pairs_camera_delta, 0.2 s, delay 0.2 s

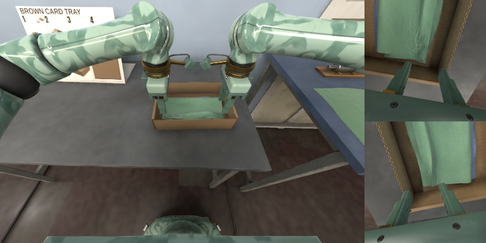R 143 -62 420, -1 58 81, -2 -81 58, 50. L -63 -60 417, 0 58 81, 0 81 -58, 50. Base. Head 0 54. Camera 399, 0 -58 -81

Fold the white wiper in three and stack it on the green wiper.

R: position x=-21 y=+13 z=-21 rotation rx=+0.0 ry=+1.4 rz=+1.9 grip=+12 | L: position x=-24 y=+6 z=-15 rotation rx=+0.0 ry=+1.3 rz=+1.7 grip=+12 | base forward=+0 left=+0 turn_left=+0.0
